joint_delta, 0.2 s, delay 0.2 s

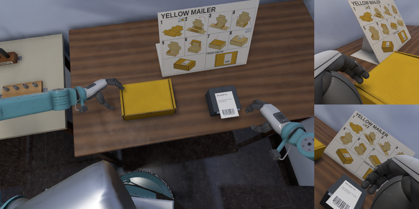R joints 34 104 -56 115 132 -15 -36, 406 -413 995, 13 23 -96, 93 30 20, 44, tips 16 17 125, 21 77 125, 4 77 125. L joints 78 48 -110 100 29 -5 91, 483 98 891, -10 -62 -78, -94 31 -12, 76, tips 15 -1 125, 21 -92 126, 4 -92 125. Torso joints 345. Base. Camera 164 -92 1736, 34 2 -94, 9 -100 1

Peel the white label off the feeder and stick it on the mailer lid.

R425582476594479673502499t500500500i500500500m500501500 L500500500500500499500501t500500500i500500500m500500500 B500500500
